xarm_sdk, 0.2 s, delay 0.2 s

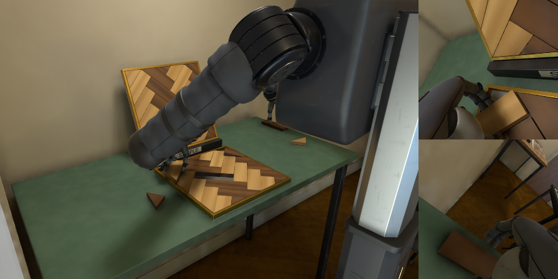R 570 -550 838, 0 0 -100, -8 -100 0, 51, tips 15 13 124, 24 80 125, 6 80 125, -10 40 66, -21 39 59. L 506 110 837, -1 1 -100, -77 -64 0, 39, tips 15 -19 124, 23 -73 125, 7 -74 125, -10 -43 56, -22 -41 51. Base. Camera -254 657 1339, 67 -63 -39, -68 -73 1
right.set_servo_cartesian([569.9, -550.4, 838.5, -179.7, 0.0, -4.4])
right.set_gripper_position(455)
right.move_thumb(15.2, 13.5, 124.4)
right.move_index(23.7, 79.7, 125.4)
right.move_middle(6.4, 80.1, 125.5)
right.move_ring(-10.0, 40.1, 66.0)
right.move_little(-21.4, 39.1, 59.4)
left.set_servo_cartesian([506.0, 109.7, 837.0, 179.9, 0.9, -50.0])
left.set_gripper_position(347)
left.move_thumb(14.6, -19.3, 124.1)
left.move_index(23.4, -73.4, 125.1)
left.move_middle(6.5, -73.6, 125.3)
left.move_ring(-10.0, -43.2, 55.8)
left.move_little(-21.7, -41.4, 51.1)
base.move(0.0, 0.0, 0.0)

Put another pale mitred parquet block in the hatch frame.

right.set_servo_cartesian([569.9, -550.2, 838.5, -179.7, 0.0, -4.4])
right.set_gripper_position(457)
right.move_thumb(15.4, 13.5, 124.4)
right.move_index(23.7, 79.8, 125.4)
right.move_middle(6.3, 79.8, 125.5)
right.move_ring(-10.0, 40.2, 65.8)
right.move_little(-21.0, 39.1, 59.6)
left.set_servo_cartesian([505.7, 110.2, 836.2, 179.9, 0.9, -50.0])
left.set_gripper_position(395)
left.move_thumb(14.4, -15.9, 124.3)
left.move_index(23.7, -76.5, 125.3)
left.move_middle(6.7, -76.7, 125.5)
left.move_ring(-10.3, -42.6, 56.0)
left.move_little(-21.0, -40.6, 51.9)
base.move(0.1, 0.0, 0.0)
